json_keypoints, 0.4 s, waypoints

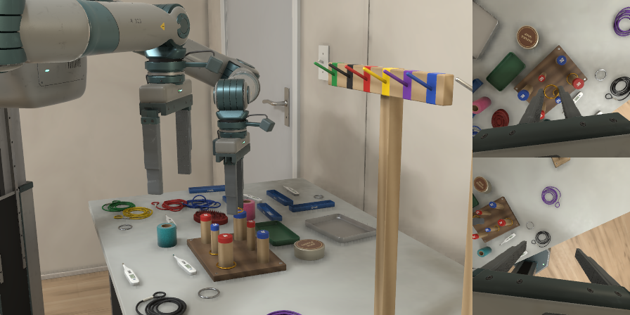R 468 -233 1061, 0 0 -100, 0 -100 0, 128. L 492 94 908, 1 0 -100, 0 -100 0, 39. Base. Camera 851 -1173 1317, -26 94 -22, 96 26 -2
{"right": {"points": [468.3, -233.2, 1180.7, 468.0, -159.0, 1060.8, 467.9, -307.0, 1060.6]}, "left": {"points": [490.7, 94.3, 1028.0, 491.7, 64.2, 908.2, 491.7, 123.2, 907.9]}, "base": [0.0, 0.0, 0.000]}

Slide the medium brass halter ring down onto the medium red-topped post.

{"right": {"points": [468.1, -232.8, 1180.8, 468.0, -158.8, 1060.8, 467.9, -306.8, 1060.8]}, "left": {"points": [402.6, 141.9, 1003.4, 402.5, 115.1, 883.4, 402.6, 168.1, 883.3]}}
